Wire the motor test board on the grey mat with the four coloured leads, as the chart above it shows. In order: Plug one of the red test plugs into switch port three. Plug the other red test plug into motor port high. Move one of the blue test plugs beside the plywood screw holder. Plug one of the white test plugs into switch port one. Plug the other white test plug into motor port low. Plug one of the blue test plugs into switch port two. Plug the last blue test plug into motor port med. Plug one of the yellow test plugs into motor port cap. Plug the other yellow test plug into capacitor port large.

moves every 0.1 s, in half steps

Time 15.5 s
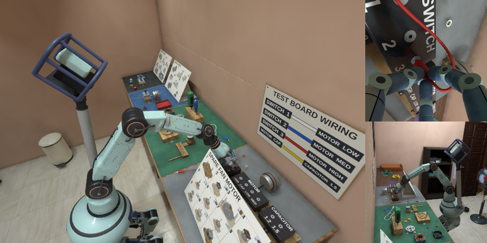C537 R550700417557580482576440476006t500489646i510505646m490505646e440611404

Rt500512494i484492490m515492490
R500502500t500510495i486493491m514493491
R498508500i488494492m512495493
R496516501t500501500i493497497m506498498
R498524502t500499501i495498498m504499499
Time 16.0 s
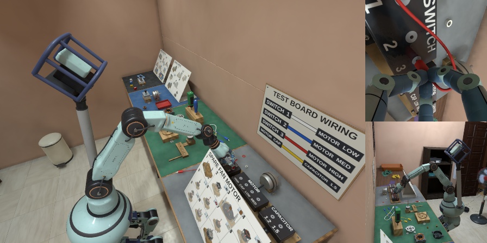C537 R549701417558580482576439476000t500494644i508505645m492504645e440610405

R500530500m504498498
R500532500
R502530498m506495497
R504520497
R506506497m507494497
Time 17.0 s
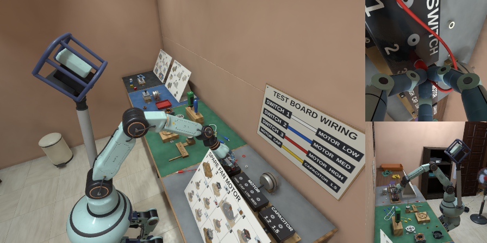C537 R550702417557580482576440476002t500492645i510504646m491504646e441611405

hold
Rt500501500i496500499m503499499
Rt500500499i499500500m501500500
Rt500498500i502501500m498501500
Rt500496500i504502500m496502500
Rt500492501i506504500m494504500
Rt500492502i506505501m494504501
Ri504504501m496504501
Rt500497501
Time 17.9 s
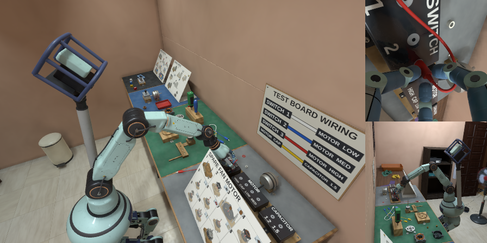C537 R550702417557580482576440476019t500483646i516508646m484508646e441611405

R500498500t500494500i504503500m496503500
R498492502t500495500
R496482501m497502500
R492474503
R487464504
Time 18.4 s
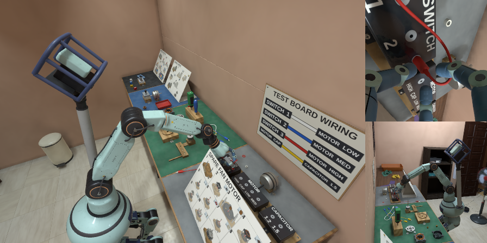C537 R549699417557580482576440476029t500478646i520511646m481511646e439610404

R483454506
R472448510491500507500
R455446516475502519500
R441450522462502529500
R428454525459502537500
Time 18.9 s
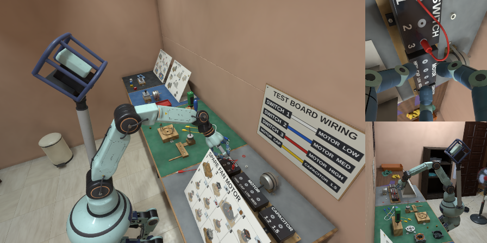C537 R539685420548582468583446484029t500478646i520511646m480511646e433606407

R420462524462504543500
R415470521465504550500
R415486519473504553500
R417502519482504556500
R421516516492504559500
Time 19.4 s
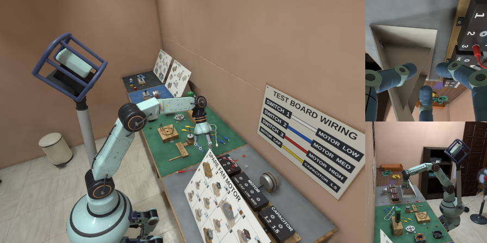C537 R515679425509583445599484493029t500478646i520511646m480511646e436611415

R427526515502506561500
R434534511512508558500
R438538510523508555500
R449540507530508550500
R459544503536510547500
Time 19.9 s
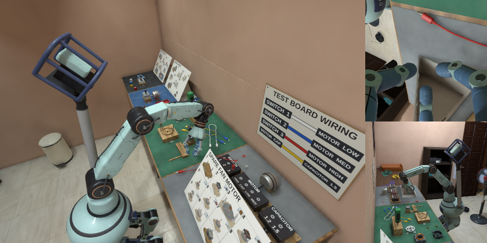C537 R496687429464583458593536491029t500478646i520511646m480511646e444617415

R474552495541512544500
R492562487545512540500
R504562482542512534500
R511552481533510525500
R510536487522508515500
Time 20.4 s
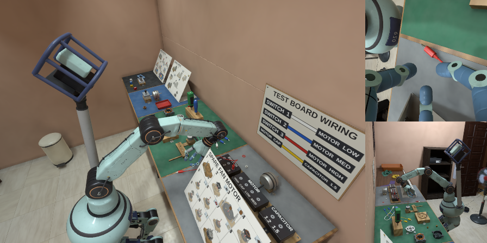C537 R493702427434575492575566501029t500478646i520511646m480511646e455627408

R505518495511504506500
hold
R498500500500500500500
hold
R486506498
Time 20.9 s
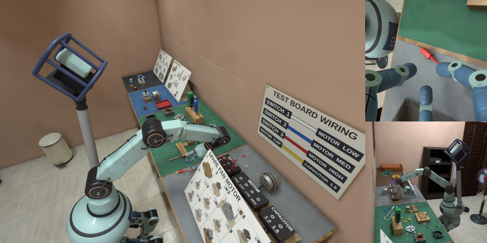C537 R493704426432573497573568503029t500478646i520511646m480511646e457629407

R460520499
R442532498
R446534497498498500500
R462534497
R478534499
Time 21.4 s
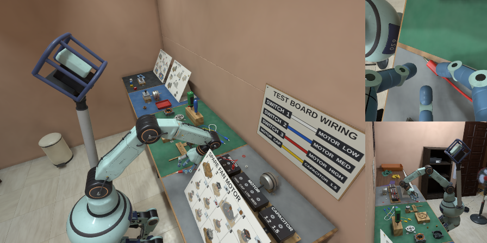C537 R481712425432573496573568503029t500478646i520511646m480511646e452622407

R486532500
R490530501
R494526501
R498516500
R500508500
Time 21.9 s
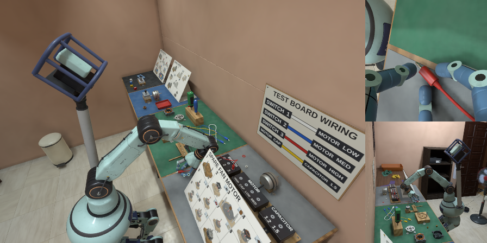C537 R479719425432573496573568504028t500478646i520511646m481509646e453624407

hold
R498504500500500502500i500501501m499503502
Ri500502501m499504502
Rm499505502
R498504502t500501500i499501500m500503501
R498506502t500505498i494498498m505500499
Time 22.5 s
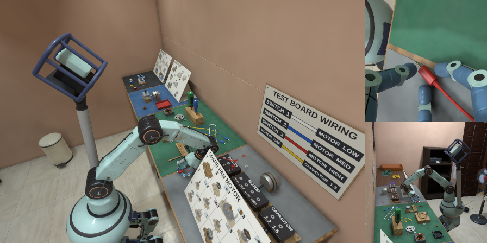C537 R479719425432573496573569503027t500478646i519510646m481508645e453624408

Rt500508497i490495496m510497497
R498506500t500512495i485493493m515495493
Ri487494494m513495494
Rt500507498i487495494
Rt500503499i487495494m509497496
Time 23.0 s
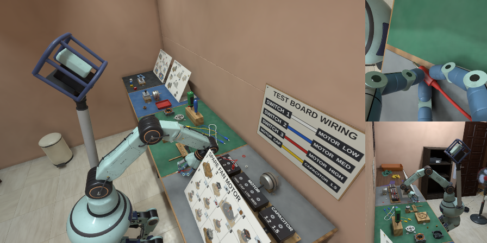C537 R479720425431573496573569504009t500489642i514505644m489504642e454625408

hold
hold
hold
hold
R500494500i487496493
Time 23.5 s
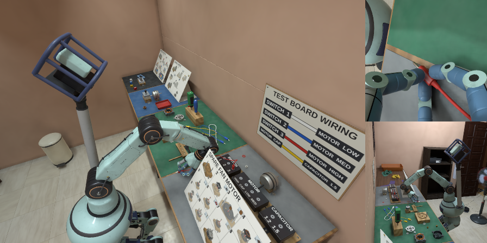C537 R479720425431573496572569504008t500489642i514505644m489504643e454625408

R500490500m509497495
R500488500t500501500i490498495m508499496
R500484500t500498501i493500497m506501498
R500480500
R500474500
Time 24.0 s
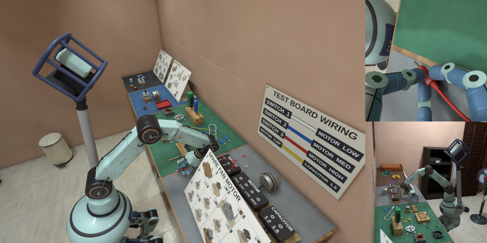C537 R479716425431573496573569503009t500489643i513505644m488504643e452623407

R500468500m507500497
R500464500t500501500i493498497m505499498
R500460500t500498501i497501499m501502500
R500468500i496500499m502501500
R500484500i497501499
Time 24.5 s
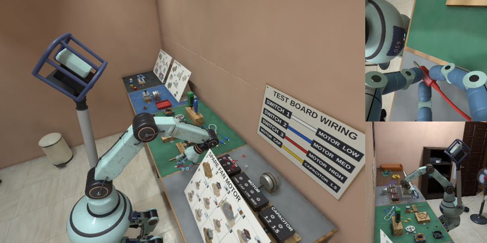C537 R479707425432573496573569503011t500487644i513506644m487505644e449619406

R500496500i497499499
Rt500501500i495498498m505499498
Rt500503499i493497497m507498497
Rt500504498i492497496m508497496
Rt500504498i491496495m510496495
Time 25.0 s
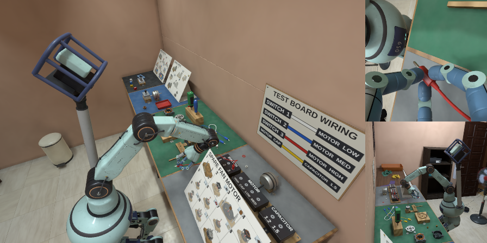C537 R479706425431573496573569503009t500489643i512505644m488505644e449619406

Rt500500499i494499497m506499497
R510494503499494494500t500499500
R529482510494486483500
R552470517487478474500
R572458520480472467500
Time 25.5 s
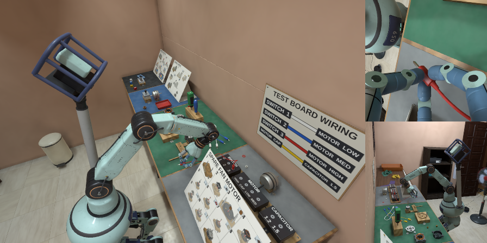C537 R485703427441579486579561508009t500489642i512505644m488504644e448618409

R585452515475472462500t500501500i493499497m507499497
R594450506469476458500t500502500i491498496m509498496
R598448491465486457500t500503499i490497495m510497495
R600448477463496457500i489496494m511497494
R600450463466508455500
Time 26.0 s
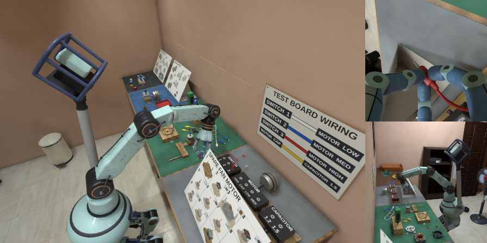C537 R512689426477586454595530509008t500490642i512504643m488504644e449624417

R596452448470516454500
R591454435476522454500m510497495
R589454425481524457500i489497495
R582456414487526458500
R575458405493526459500
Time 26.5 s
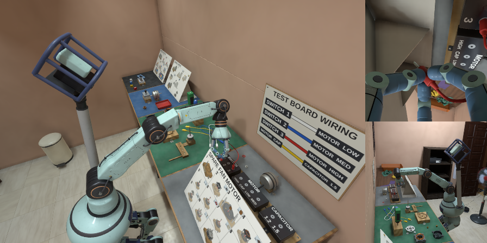C537 R537676408499580440599491486007t500490642i512504643m488504643e457632414

R568464400496528457500
R560474397496530457500
R552492410498530455500i489498495
R543518433500530452500
R535544476505524450500
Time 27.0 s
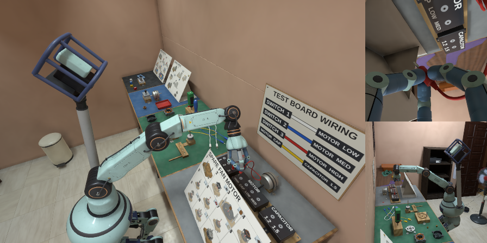C537 R552671385512577437583457463007t500490642i512504644m488504643e460632404

R526568530511512451500t500502499i489498494
R516580565514504451500m510498495
R506584577514498453500
R499574566513496463500
R496558546510494473500i489498495
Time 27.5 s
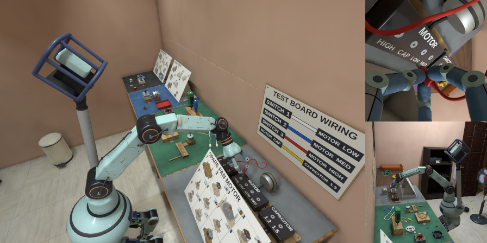C537 R558692398542571444553430452007t500490642i512504643m488504643e452623408

R495536526506496483500m511498495
R496514512
Rt500501500i491500496m508500497
Rt500499501i493501498m506501498
R500502498502498500500t500501500i492498497m508498497
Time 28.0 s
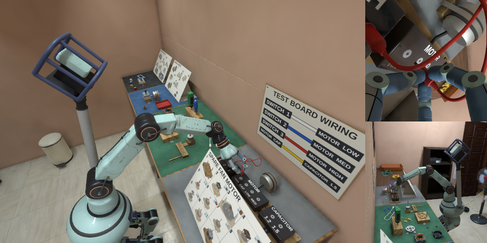C537 R557697402548569446548428451008t500490643i512505644m488505644e450621409

Rt500501500
R500500500
hold
Rt500502500
R499508504504502503500
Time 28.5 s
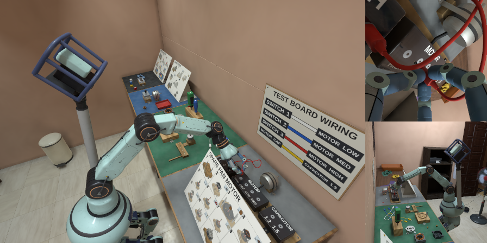C537 R557697401549570447549428450008t500490643i512504644m488504644e450621409

R499518506508502503500i491498496m509498496
R500520502508500501500t500502499
R501514496
R501510494
R501510496
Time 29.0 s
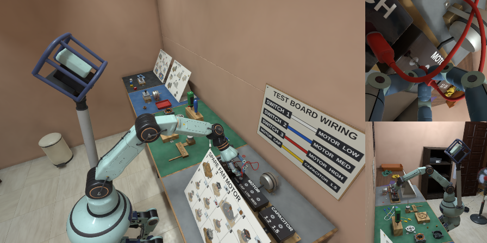C537 R557701402548573450549431447007t500491643i512504644m488504644e451622408

R500508498
R500504498
Rm509497496
hold
hold
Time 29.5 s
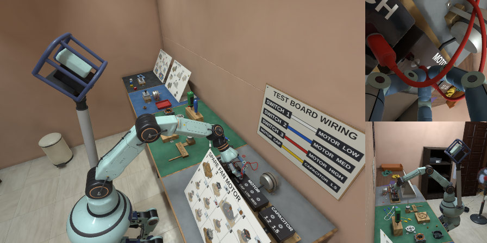C537 R557702401548573450549431447007t500491643i512505644m488504644e451622408

R500504500
R500510500
R500514500i490497496m510497496
R500516500t500503499i489496495m511496495
Rt500504498i487494493m513495493
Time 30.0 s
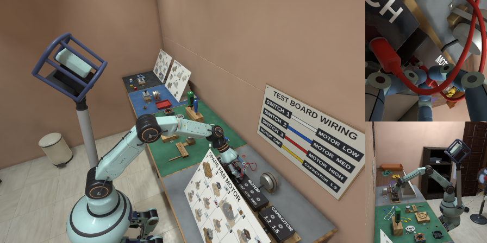C537 R557704401548572450549431447006t500492643i512505645m488505645e452623408

Rt500505498i486494493m514494493
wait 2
Ri485494492m514494492
Rt500502499i488495494m512495494
Rt500495501i496500498m504500498
Rt500489503i504504501m496505501
Rt500488504i506505502m494506502
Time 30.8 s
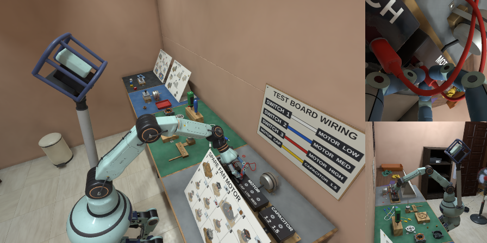C537 R557704401548573450549431447011t500488644i513506645m487506645e452623408

Ri506505502m494505502
hold
R500488500507500509500i501501500m499501500
R500470500518500518500t500502500i498499500m502499500
R500468500518498517500t500505500i495498500m505497500
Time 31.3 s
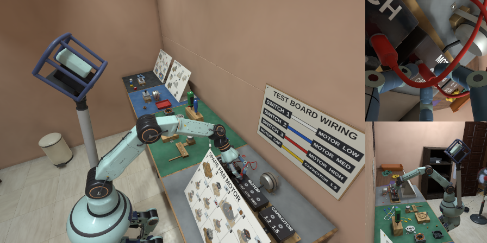C537 R557703401544577453552436444025t500480647i518510647m482511647e452622407

Rt500505500i496498500
Rt500505500i496498500m505497500
Rt500504500i496497500m505497500
Rt500501499i499499499m502499499
Rt500505498i493496497m507496497
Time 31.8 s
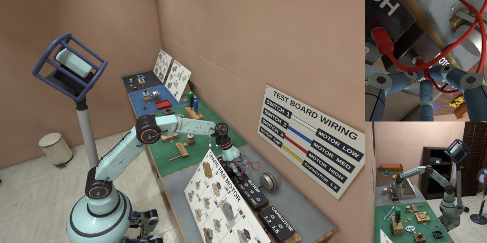C537 R557700402540581458556442441010t500488646i512507647m489507647e452622406

Rt500501499i498499499m502499499
Rt500505498i493496497m507496497
Rt500508496i488494494m512493493
Rt500510495i486492492m515492491
R500506500i487494492m513493492
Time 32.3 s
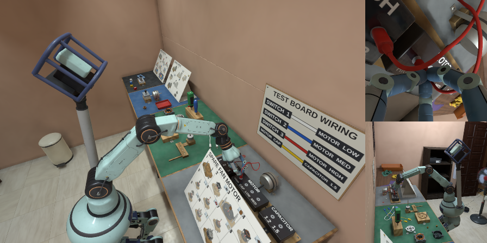C537 R557700402540581458556442441000t500493644i509503645m492503645e452622406

R498512502
R498522502i487494492m514493491
R500528502m513493492
R500530502t500502499i493496496m508495495
R500528500t500499501i496498498m504496498
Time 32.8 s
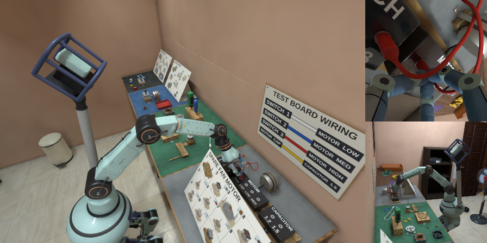C537 R557702402541581458555441441000t500495643i508505645m492506645e452622406

R500516498
R503506496
R504500497
R504498497
R502498498
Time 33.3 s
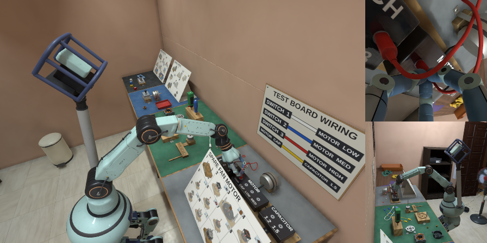C537 R557702402540581458556442441001t500493645i509504644m492504645e452623406

Rm506498497
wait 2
Rm505498497
Rt500498500i499501500m502500499
Rt500492501i504504501m495504500
Rt500489502i508506502m492506501
Ri508506502m492506502
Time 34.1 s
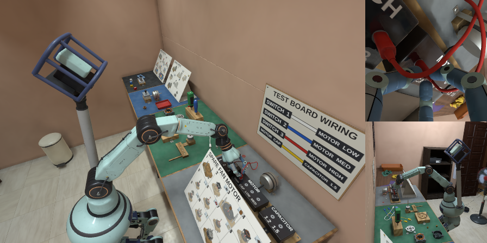C537 R557702402540581458556442441015t500484646i513507646m487508646e452623406

hold
hold
Ri500501500m499500500
Rt500496500i503502500m497502500
R498494502
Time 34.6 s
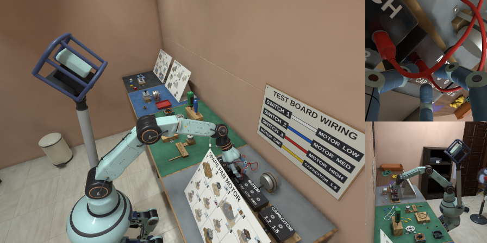C537 R557702402540581458556442441025t500479647i518510646m482510647e452623406

R497486504
R495474505i502501500
R493466507
R489456511
R486450512498498502500
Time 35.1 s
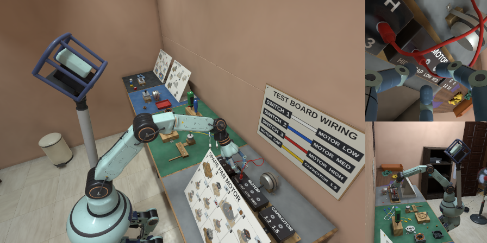C537 R555694403540581458556442441029t500477647i520511646m481512647e449620406

R488450515493488509500
R488458513486480516500
R486464514483474518500
R486466516483472518500
R483472520483474518500
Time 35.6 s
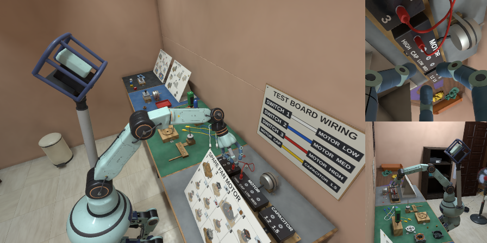C537 R551682408538581456575445463030t500477647i520512647m481512647e446617407

R483478522483474518500
R485482524485474520500
R484486526485472520500
R484492528485472518500
R482494528485474518500
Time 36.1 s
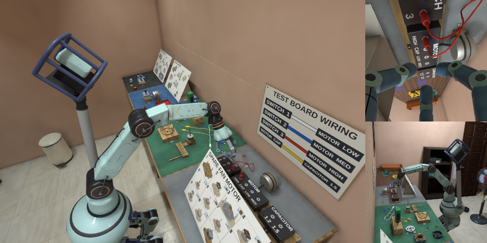C537 R546678415535581453590456492030t500477647i520512647m481512647e445616410

R482496530485474518500
R482500532485472518500
R481502534485472518500
R482504532485474518500
R483506534487474519500
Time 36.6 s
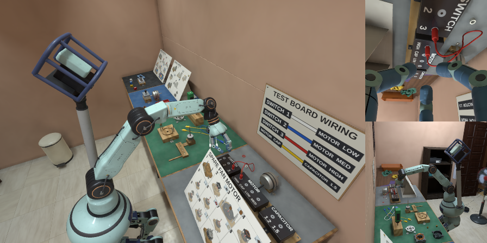C537 R541678423533580451594473521030t500477647i520512647m481512647e444617414

R484506532487474519500
R484506526490478515500
R489506519492486511500
R495502509497494506500
R500500502500498502500
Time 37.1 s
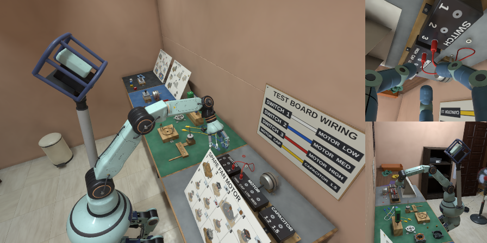C537 R539679429532581450592485535030t500477647i520512647m481512647e443618417

hold
hold
B501500500
B510498500
B524496500
B538493500
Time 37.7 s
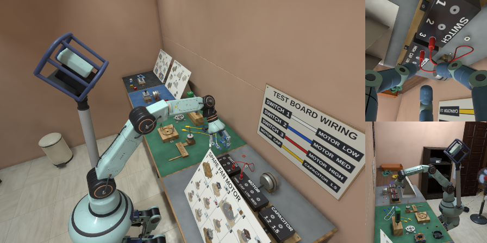C537 R542678429533580450592485536030t500477647i520512647m481512647e448618418

B549492500
B554491500
B554491500
B547492500
B536494500
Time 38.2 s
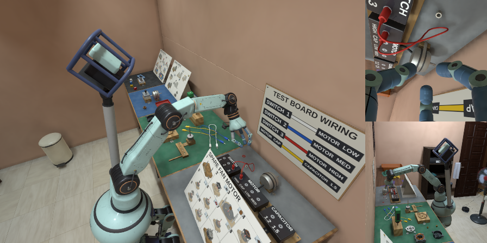C537 R572679432532581450592485535030t500477647i520512647m481512647e476618421

B522496500
hold
hold
hold
hold
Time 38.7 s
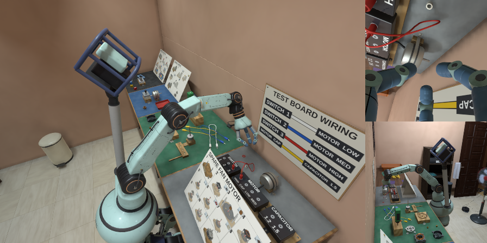C537 R576679433532581450592485535030t500477647i520512647m481512647e481618422

hold
hold
hold
R492504515495488507500
R484510532488476517500
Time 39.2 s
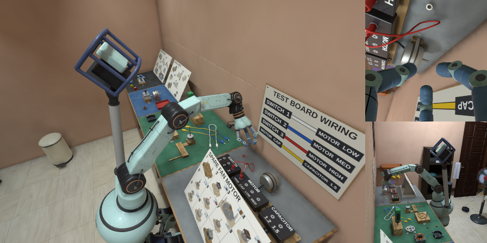C537 R576679434532581450591488539030t500477647i520512647m481512647e481618422

R478516545483466524500
R473518555480458528500
R470518557480456530500
R470520559480456532500
R470522559480456532500
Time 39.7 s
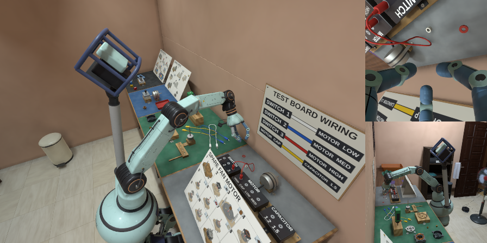C537 R569683447531580448573516567030t500477647i520512647m481512647e481622430

R468520558478454529500
R468520558478454529500
R468520556480456530500
R470520557480456530500
R468518556480454530500
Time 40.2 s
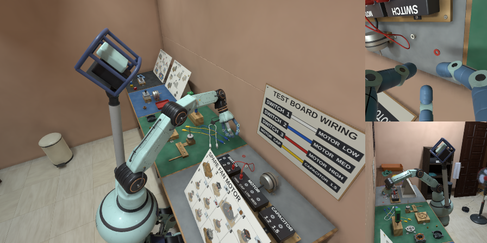C537 R560689464531577445526549583030t500477647i520512647m481512647e479627439

R466522558480454530500
R466522558478454529500
R468522556478454529500
R468520556480454530500
R466522556480454530500
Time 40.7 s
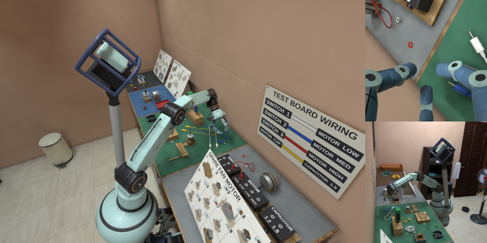C537 R552694479534575444479564573030t500477647i520512647m481512647e476633449

R466524556480454528500
R466526556480454528500
R467528554480456528500
R472524545483464522500
R480518532488474515500
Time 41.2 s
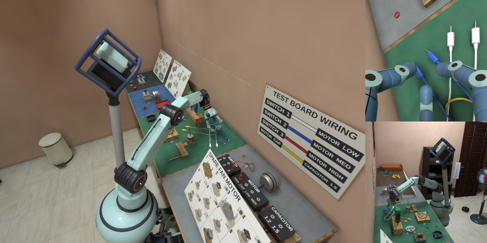C537 R543702495538574445434564540030t500477647i520512647m481512647e472640457

R490510515495486509500
R497502504
R500500500500500500500
hold
R503504496
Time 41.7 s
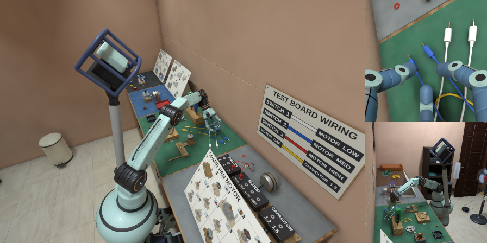C537 R541703497539574445429562534030t500477647i520512647m481512647e472642459

R518516474
R530528454
R531534452
R523536461
R516534474
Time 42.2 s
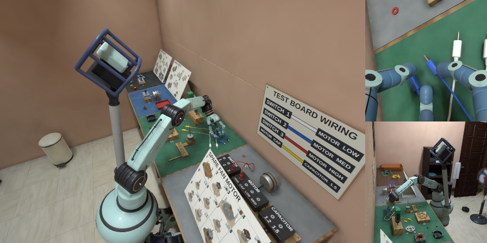C537 R547710487539574445429562534030t500477647i520512647m481512647e475638454

R510530483
R505530491
R503528494
R502522498
R500512500
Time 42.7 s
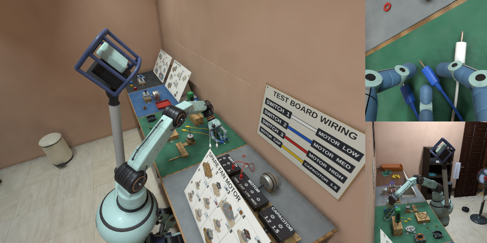C537 R549718485539574445429562534028t500477647i520512647m482510646e477640453

R500508500500502500500
Rm497503501
Rm496504502
R501504496498500500500m496505502
Rm495505503
